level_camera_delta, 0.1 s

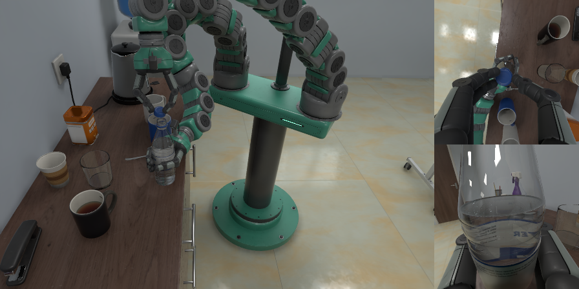R -154 545 608, -43 0 -90, -90 0 43, 0, tips 0 -11 143, 12 6 145, -12 6 145. L -138 382 654, 6 96 -29, -99 2 -15, 21, tips 0 17 144, 12 -19 146, -12 -23 146. Camera 635, 2 61 80, 100 -4 0

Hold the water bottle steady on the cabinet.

R500504501500500500500t500506498i500498499m500497499 L501507510501500499485t500496499i500507498m500503499
